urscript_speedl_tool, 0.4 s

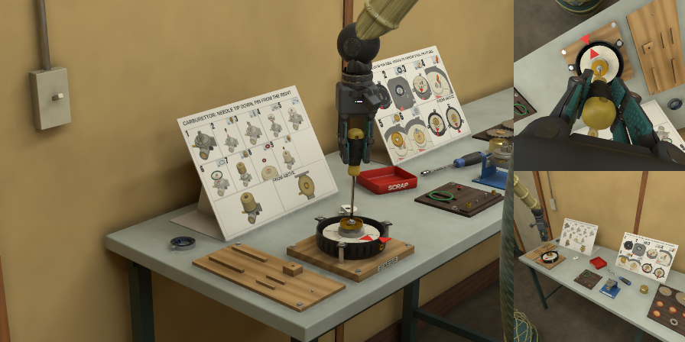R 201 571 1711, 0 100 0, -100 0 -6, 30. Camera 809, 0 34 94, 100 1 0

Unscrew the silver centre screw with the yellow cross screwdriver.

speedl(in_tool([-0.002, 0.000, 0.014, 0.00, 0.00, -0.06]), a=5)
rq_move(254)
